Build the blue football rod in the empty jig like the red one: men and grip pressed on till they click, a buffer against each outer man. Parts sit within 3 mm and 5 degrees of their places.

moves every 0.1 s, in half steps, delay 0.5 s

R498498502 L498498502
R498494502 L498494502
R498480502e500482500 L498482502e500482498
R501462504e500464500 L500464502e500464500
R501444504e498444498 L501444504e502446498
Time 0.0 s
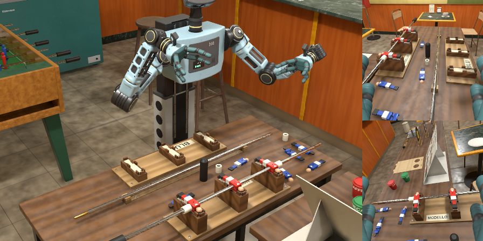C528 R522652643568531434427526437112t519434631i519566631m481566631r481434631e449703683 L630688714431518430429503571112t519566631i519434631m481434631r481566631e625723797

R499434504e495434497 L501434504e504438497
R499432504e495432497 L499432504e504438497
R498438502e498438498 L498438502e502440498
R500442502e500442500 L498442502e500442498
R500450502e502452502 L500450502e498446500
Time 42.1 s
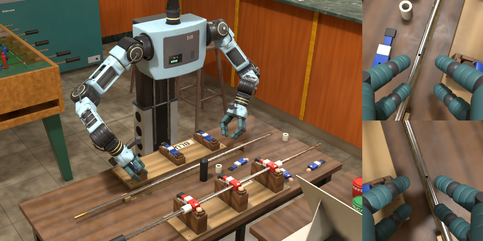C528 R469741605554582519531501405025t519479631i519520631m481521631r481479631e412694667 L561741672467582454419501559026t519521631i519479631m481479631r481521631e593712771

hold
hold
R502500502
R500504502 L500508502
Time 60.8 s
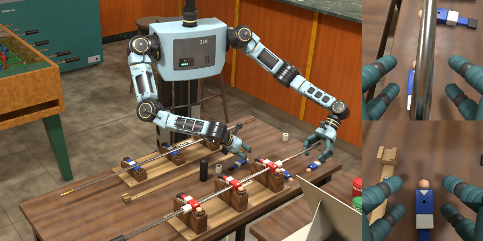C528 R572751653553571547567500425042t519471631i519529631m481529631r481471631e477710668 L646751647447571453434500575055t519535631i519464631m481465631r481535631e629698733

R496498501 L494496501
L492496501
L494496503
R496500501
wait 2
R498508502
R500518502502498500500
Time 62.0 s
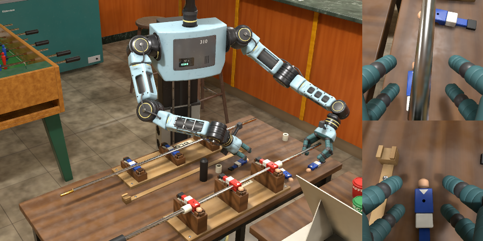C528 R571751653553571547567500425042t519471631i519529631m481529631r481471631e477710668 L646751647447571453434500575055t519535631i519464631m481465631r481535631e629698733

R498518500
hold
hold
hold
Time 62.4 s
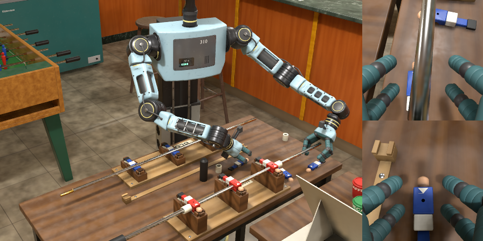C528 R572756653552570548567500426042t519471631i519529631m481529631r481471631e479710668 L646751647447571453434500575055t519535631i519464631m481465631r481535631e629698733

hold
L500504500498498502500t500495500i500505500m500505500r500495500
L506510499495498507500
L512518498492496510500t500495500m500505500r500495500
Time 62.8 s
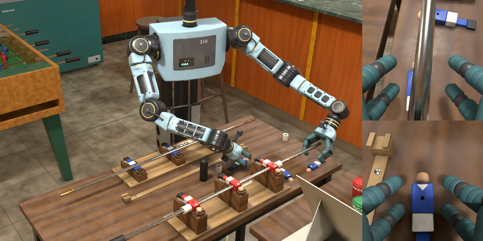C528 R572759653552570548567500426042t519471631i519529631m481529631r481471631e480710669 L646751647447571453434500575055t519535631i519464631m481465631r481535631e629698733

L514524498492494512500t500496499i500505500m500505499r500494499
L510530498494494509500t500487497i500519496m500519496r500481495
L502530500t500496499i500506499m500506499r500494499
L498526500t500503501i500497501m500497501r500503501
L496520503i500492502r500509502
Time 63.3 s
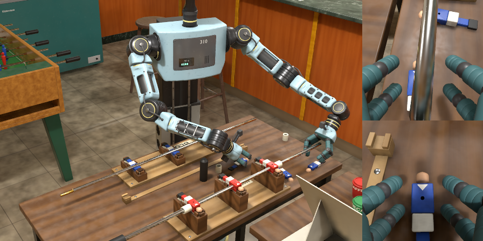C528 R572759653552570548567500426042t519471631i519529631m481529631r481471631e480710669 L646752647446569452434500575047t519531631i519468631m481468631r481532631e629698732

hold
hold
L496500503
hold
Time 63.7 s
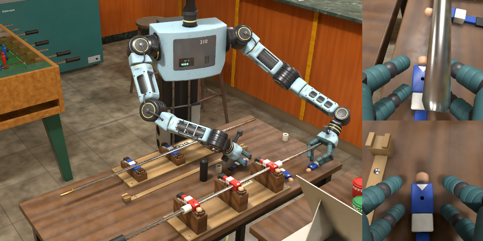C528 R572759653552570548567500426042t519471631i519529631m481529631r481471631e480710669 L648756646443564448432499573027t519522629i519479629m481479629r481520629e627697726

hold
hold
Rt500510500i500490500m500490500r500505500 Lt500495500i500505500m500505500r500490500
hold
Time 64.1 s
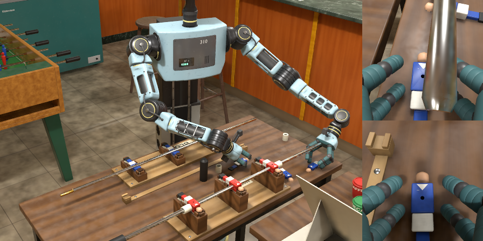C528 R572759653552570548567500426042t519471631i519529631m481529631r481471631e480710669 L648759646444564448432499573041t519529631i519472631m481471631r481529631e626697724

Rt500504500i500495500m500496500r500505500 Lt500495500m500505500r500496500
Rt500503500i500496500m500496500r500505500 Lt500495500i500505500m500505500r500496500
Rr500505500 Lt500495500i500505500m500505500
Ri500496499m500496499r500504499 Lt500499500i500501500m500501500r500499500
Rt500510496i500484494m500484494r500516494 Lt500493498i500511497m500511497r500489497
Rt500516493i500474488m500474488r500526488 Lt500486494i500522491m500523491r500477490
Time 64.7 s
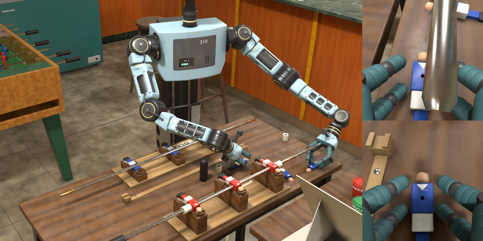C528 R572759653552570548567500426026t519479631i519522631m481522631r481475631e480710669 L648759646444564448432499573034t519525631i519475631m481475631r481521631e626697724

R498494502i500478490m500475489r500525489 L496494503t500482492i500527487m500529486r500471486
R496486503t500492504i500512505m500501501r500501501 L499488504t500505502i500493502m500501500r500500501
R494470501500502500500 L506478511i500485507m500501501r500501501
R489448498500506500500m500500501r500502501 L516468522m500502501
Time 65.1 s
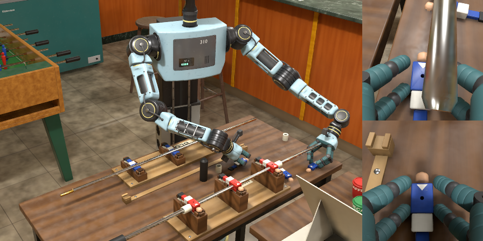C528 R572759653552570548567500426021t519481631i519518631m481520631r481479631e480710669 L648759646444564448432499573026t519521631i519479631m481478631r481520631e626697724

R476424490500518500500m500499501 L531462535i500493503
R456404479500532500500r500503500 L543458547
R431396465500546500500m500497500r500504500 L541462560m500504499
R407394454500560500500 L530466568502500500500r500497499
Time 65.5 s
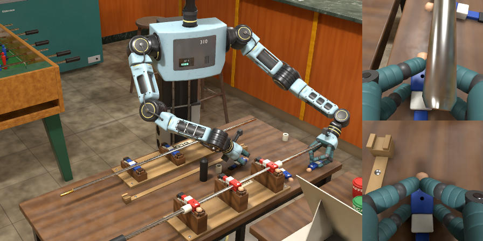C528 R572758653553570548567500426005t519487629i519508627m481520631r481479631e480710669 L649758647444564448432499573005t519513628i519492627m481479631r481520631e626697725

R388400442500568500500r500504499 L502474579508494499500
R377410436500574500500m500496499 L467482589518488497500m500504499e515506646
R370420431502578500500 L433484595527476493500r500496499e513486678
R366430430502580500500m500495498r500504498 L408480591537464489500e513452680
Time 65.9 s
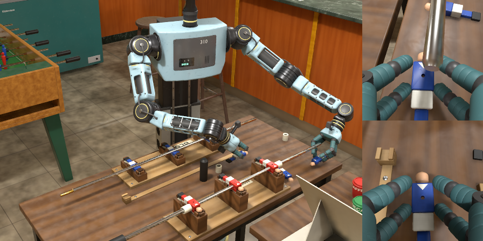C528 R569746651557571541559500419021t519481631i519519631m481521632r481479632e473711668 L654753652444564448432499573022t519519631i519482631m481479632r481521632e629696729

R361440425500580500500 L398468577536450488500m500505498e510422663
R359448423500582500500m500494498 L398452555530438485500r500495499e506410635
R360456421500582500500 L403432527518432485500e492430607
R364462422500582500500m500494498r500505498 L410410508503430485500r500494498
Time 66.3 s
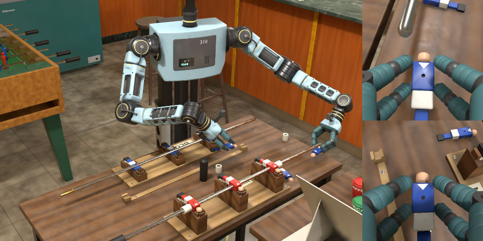C528 R552731641568571518525500403021t519481631i519519631m481521632r481480632e455713670 L655749664447568449429496570022t519519631i519482631m481480632r481521632e632697743

R382472431500572500500 L421394490488432488500
R407480447498558500500 L435384477478436492500m500505498
R437490466498540500500m500494498 L452396470475448494500r500494498
R464496482r500506498 L470420469477462498500
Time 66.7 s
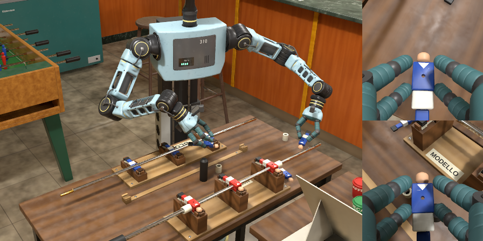C528 R530721628569571487481500402022t519481631i519519631m481520632r481480631e437711677 L641745676468581452411492545022t519519631i519481631m481480631r481521632e633687771

L485448474484478499500m500506499r500494498
Rm500494498r500507498 L493474485490488502500
L497488494m500507499r500493498
hold
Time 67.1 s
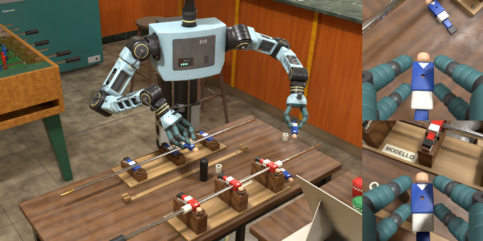C528 R513717617560571462446501416022t519481631i519519631m481520631r481479631e427709683 L630729674494580441401500511022t519519631i519481631m481480631r481520631e629684783

Rm500493498
Rr500508499
Lm500508498
Rr500508498 Lr500493498
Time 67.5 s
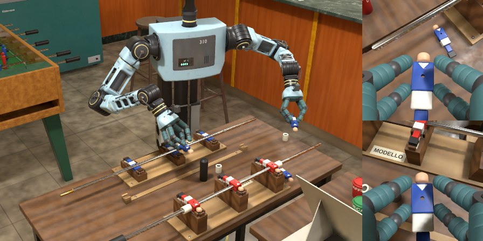C528 R510717615557571458441500419022t519481631i519519631m481520631r481480631e426709685 L627720670503575434400501498022t519519631i519481631m481480631r481520631e628686783

R500498502 Lm500508497
Rm500492498 L500500502r500492498
Lm500508497
Rr500508498
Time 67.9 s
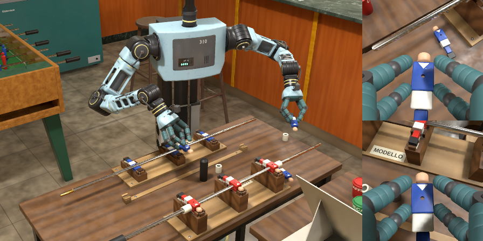C528 R510717615557571458441500419022t519481631i519519631m481520631r481480631e425709685 L627720670503574433400501497022t519519631i519481631m481480632r481520631e628686783

Lm500508497
Lr500491498
Rm500491498r500509497 Lm500509498
hold
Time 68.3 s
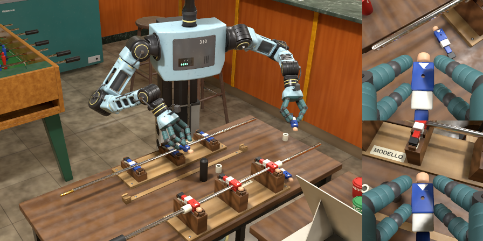C528 R510716615557571458441500419022t519481631i519519631m481520631r481480631e426709684 L627720670502574433400501497022t519519631i519481631m481480631r481520631e628686783

hold
Rm500491497r500509497 B499499500
Lr500490497 B498498500
R498500502m500490497 Lm500509497 B497497500
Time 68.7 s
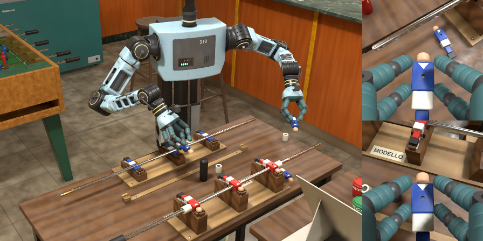C528 R510716615557571458441500419022t519481631i519519631m481520631r481480632e426709684 L627720670502574433400500497022t519519631i519481631m481480631r481520631e628686783

B496496500
Rr500510497 B495494500
B494493500
Lm500510497r500489497 B494493500
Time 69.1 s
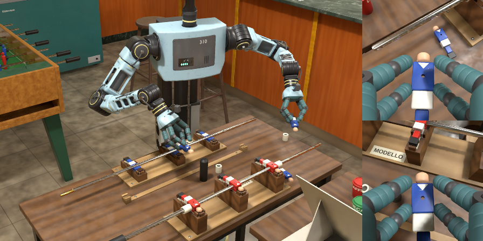C528 R510716615557571458441500419022t519481631i519519631m481520631r481480631e426709685 L627720670502574433400500497022t519519631i519481631m481480631r481520632e628686783

B494493500
Rm500490497 B493492500
Lr500489496 B493492500
Rm500489497 B493492500
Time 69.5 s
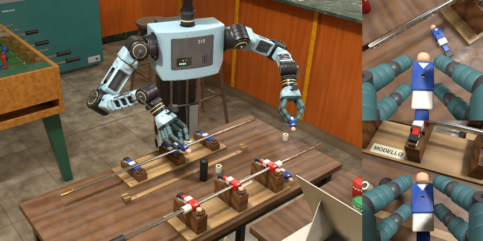C528 R508717616557571458441500419022t519481631i519519631m481520631r481480631e423709686 L625720671502574433400500497022t519519631i519481631m481480631r481520632e626686784

Rm500489496r500510496 B493492500
Rr500511496 Lr500489496 B493492500
B494493500
B495494500
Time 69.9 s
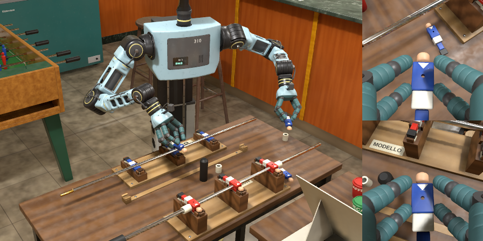C528 R504717618557571458441500419022t519481631i519519631m481520631r481480631e420709687 L621720672502574433400500497022t519519631i519481631m481480631r481520632e622686785

Lm500511496r500488496 B495495500
Rm500489496 B496496499
B497497499
hold
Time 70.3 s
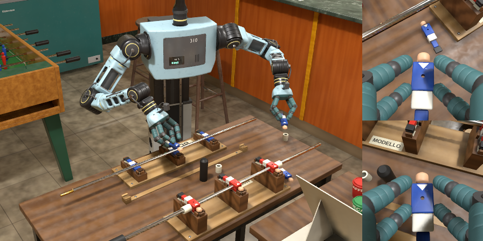C528 R499717620557571458441500419022t519481631i519519631m481520631r481480631e416709689 L617720674502574433400501497022t519519631i519481631m481480631r481520631e618686787

hold
Rr500512496 L500500500 B499499501
Rm500488497 B498498501
B497496500
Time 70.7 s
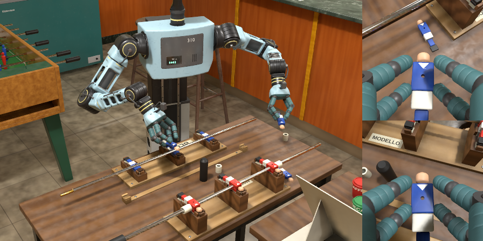C528 R497717621557571458441500419022t519481631i519519631m481520631r481480631e413709690 L615720675502574433400501497022t519519631i519481631m481480631r481520631e615686788

Lm500512496 B496495499
Rm500488496 B495494500
Lr500487496 B495494500
Rr500513496 B494493500
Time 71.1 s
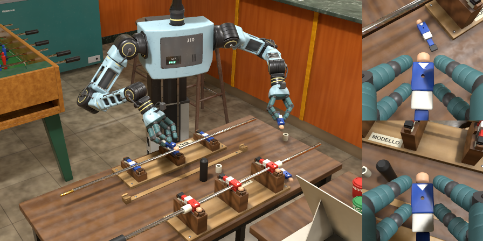C528 R497717621557571458441500419022t519481631i519519631m481520631r481480631e412709690 L614720675502575433400500497022t519519631i519481631m481480631r481520631e615686788

B493493500
B493492500
B493492500
B493492500
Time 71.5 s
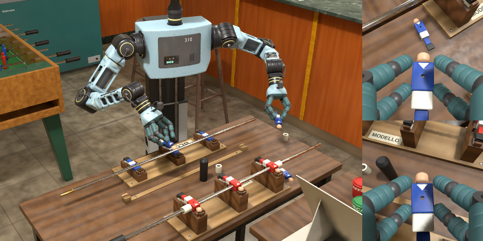C528 R494717622557571458441500419022t519481631i519519631m481520631r481480631e410709691 L611720676502574433400501497022t519519631i519481631m481480631r481520631e612686789

Lm500513496 B493492500
Rm500487496 B494493500
B494494500
Rr500514496 B495495500
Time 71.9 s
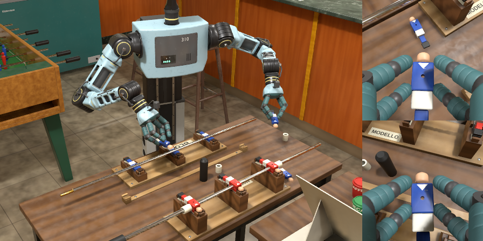C528 R490716624557571458441500419022t519481631i519519631m481520631r481480631e406709693 L608720678502574433400500497022t519519631i519481631m481480631r481520631e609686790

B496495500
Lr500486496 B497496500
hold
Rm500487495 Lr500486495
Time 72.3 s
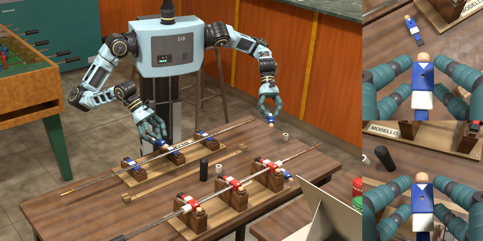C528 R486717625557571458441500419022t519481631i519519631m481520631r481480631e402709694 L604720679502574433400501497022t519519631i519481631m481480631r481520631e605686792

Lm500514496 B499499500
Rr500514495 B498498500
B497497500
Lm500514495 B497496500
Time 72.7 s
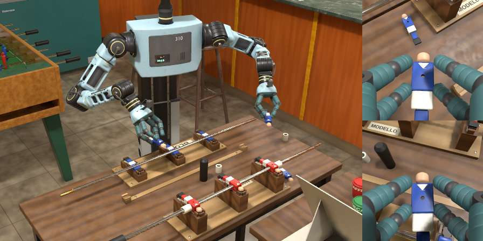C528 R484717626557571458441500419022t519481631i519519631m481520631r481480631e400709695 L601720680502574433400501497022t519519631i519481631m481480631r481519631e602686793

L496498503 B496495500
Rm500486495 Lm500515495 B495494500
B493493499
B493492499
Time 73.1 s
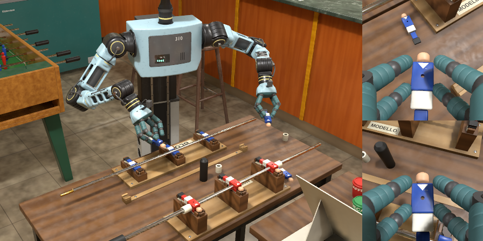C528 R483717626557571458441500419022t519481631i519519631m481520631r481480631e399709695 L601720680502574433400500497022t519519631i519481631m481480631r481519631e602686793

Rr500515495 B493492500
B493492500
Lm500515494 B493492500
B493492500
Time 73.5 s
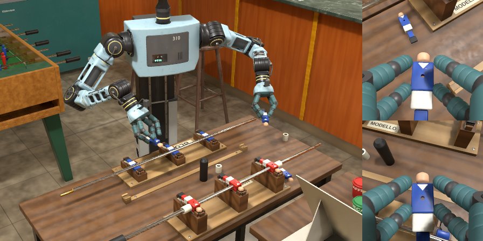C528 R481717627557571458441500419022t519481631i519519631m481520631r481480631e397709696 L598720681502574433400500497022t519519631i519481631m481480631r481519631e599686794

B494493500
B494493500
Rr500515494 Lm500515495 B495494500
Rm500485495 B495495500
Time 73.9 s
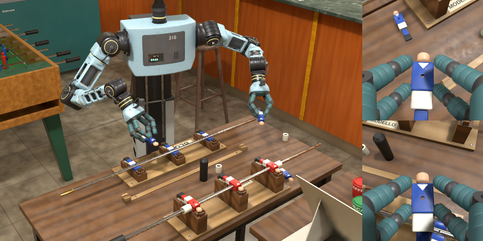C528 R476717629557571458441500420022t519481631i519519631m481520631r481481631e393709698 L594720683502574433400501497022t519519631i519481631m481480631r481519631e595686796

B496496500
B497497500
Lr500485495
hold
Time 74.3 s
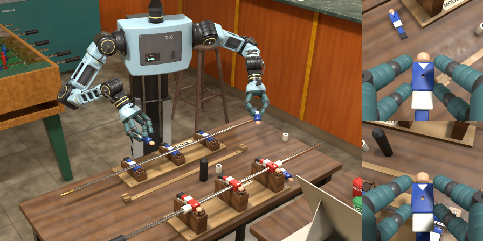C528 R473717631557571458441500420022t519481631i519519631m481520631r481481631e389709700 L590720684502574433400501497022t519519631i519481631m481481631r481520631e591686797

Lr500485494 B499498500
B497496500
B495494500
B494493500
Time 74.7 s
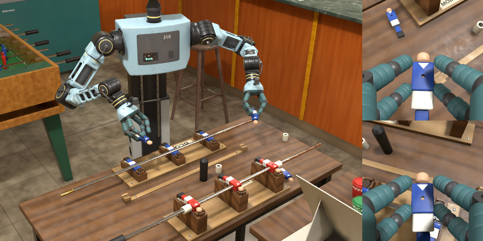C528 R471717632557571458441500420022t519481631i519519631m481520631r481481631e387709701 L588720685502574433400501497022t519519631i519481631m481481631r481520631e589686798

B493493500
Rm500484495 Lm500516495 B494494500
Lr500485495 B496495500
B498497500
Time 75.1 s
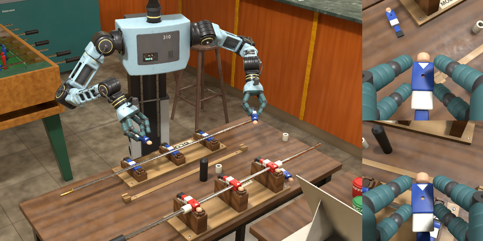C528 R470717632557571458441500420022t519481631i519519631m481520631r481481631e386709701 L588721685502574433400500497022t519519631i519481631m481481631r481520631e588686799

hold
Rr500515495 Lr500484495
Rm500484494
Lm500516494
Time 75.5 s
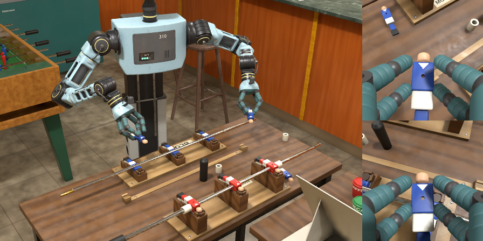C528 R466716634557571458441500420022t519481631i519519631m481520631r481481631e382709703 L583720687502574433400501497022t519519631i519481631m481481631r481519631e585686800

hold
hold
Rm500484494 Lr500484494
hold
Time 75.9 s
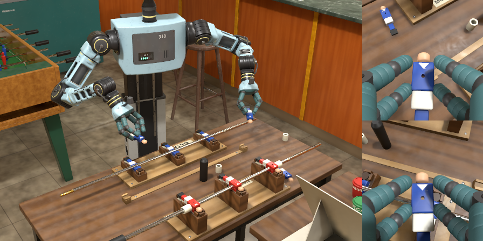C528 R465717633557571458441500420022t519481631i519519631m481520631r481481631e382709703 L583720687502574433400501497022t519519631i519481631m481481631r481520631e584686800

Rr500516495
Lr500483494
Rr500516494
Rm500484494
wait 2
Rm500483494 L493498493500496500500
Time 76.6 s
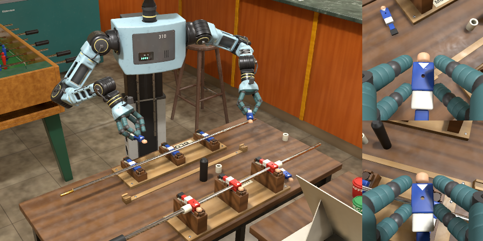C528 R466717634557571458441500420022t519481631i519519631m481519631r481480631e382709703 L583720687502574433400501497022t519519631i519481631m481481631r481520631e584686800

Rr500517494 L485500482498494500500
L464500460496486501500
L445502439496480501500
L422504426494476499500e540508395
L407506423494474499500e507562381
L384506431494474499500r500482493e464614374
L363504439494474499500e430636368
